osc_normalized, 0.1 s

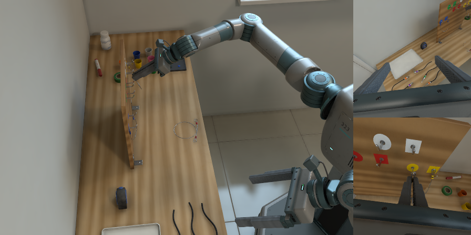R 565 -754 242, 68 -42 -60, -50 -87 4, 6. L 626 29 447, 52 -61 -60, -80 -60 -8, 128. Base. Camera 1034 350 1289, -35 -58 -74, -86 52 0

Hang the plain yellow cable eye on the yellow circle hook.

[0.013, -0.010, -0.006, -0.026, -0.065, -0.001, 1.00, 0.000, 0.000, 0.000, 0.000, 0.000, 0.000, -1.00, 0.000, 0.000, 0.000]
